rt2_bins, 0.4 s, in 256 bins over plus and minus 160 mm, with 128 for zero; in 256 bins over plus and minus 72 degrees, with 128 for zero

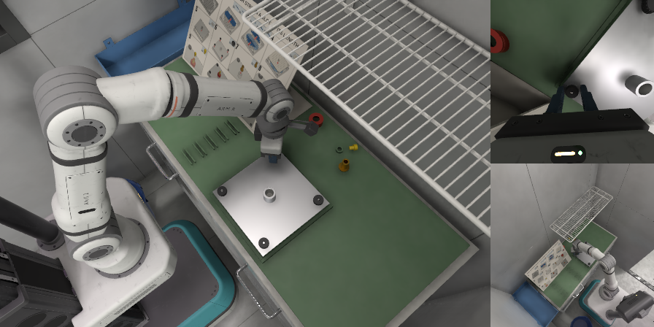R 531 -86 59, 0 0 -100, -72 -69 0, 32. Base. Camera 262 -434 868, 21 41 -89, 80 -60 -9

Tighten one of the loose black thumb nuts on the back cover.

0 128 128 128 128 128 130 255 128 128 128
